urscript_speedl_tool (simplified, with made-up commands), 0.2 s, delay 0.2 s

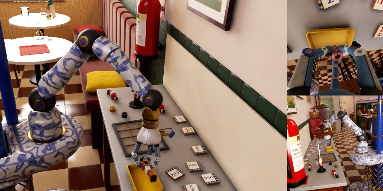R 44 754 886, -4 97 -24, -22 -24 -94, 26, tips 0 -19 144, 17 8 145, -21 12 146. Base. Camera 841, 2 46 89, 100 -4 0

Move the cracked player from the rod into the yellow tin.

speedl(in_tool([-0.010, -0.054, 0.074, -0.24, 0.08, 0.14]), a=5)
rq_move(237)
set_thumb([0.000, 0.000, 0.000])
set_index([0.000, 0.000, 0.000])
set_middle([0.000, 0.000, 0.000])
set_base([0.000, 0.000, 0.00])
